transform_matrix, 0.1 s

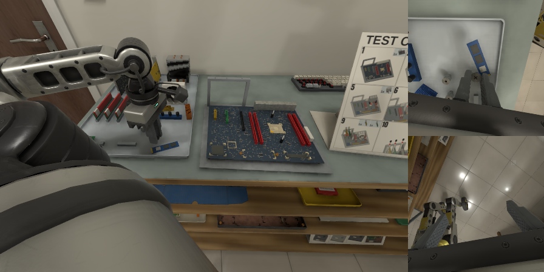R 333 -439 273, 0 0 -100, 0 -100 0, 110. L 230 394 43, 0 0 -100, -85 -53 0, 18. Base. Head 46 45. Camera 96 59 374, 49 51 -70, 72 -69 0
right matrix: 1.000 0.000 0.001 0.333 0.000 -1.000 -0.001 -0.439 0.001 0.001 -1.000 0.273; gripper: 0.110
left matrix: 0.533 -0.846 -0.001 0.230 -0.846 -0.533 0.003 0.394 -0.003 -0.001 -1.000 0.043; gripper: 0.018
base: 0.000 0.000 0.000
head: 0.809 0.779

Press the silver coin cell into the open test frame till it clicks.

right matrix: 1.000 0.000 0.000 0.333 0.000 -1.000 0.000 -0.439 0.000 0.000 -1.000 0.272
left matrix: 0.576 -0.818 -0.001 0.269 -0.818 -0.576 0.003 0.354 -0.003 -0.001 -1.000 0.050; gripper: 0.014
head: 0.807 0.779
